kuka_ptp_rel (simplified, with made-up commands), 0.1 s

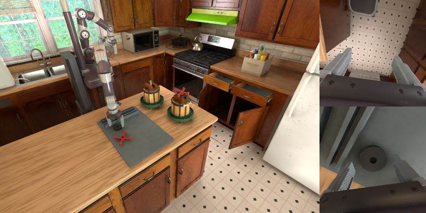R joints 109 45 32 88 1 15 24, -61 -547 959, 1 0 -100, 72 -70 0, 88. L joints 0 2 -6 134 1 50 -1, 318 186 1272, 0 -1 -100, 1 100 -1, 94. Torso joints 899. Base. Camera -373 -1528 1777, 49 66 -57, 79 -61 -3

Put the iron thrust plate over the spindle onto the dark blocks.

R: PTP_REL {A1 -0.17, A2 0.02, A3 -0.01, A4 -0.03, A5 -0.01, A6 0.02, A7 0.18}
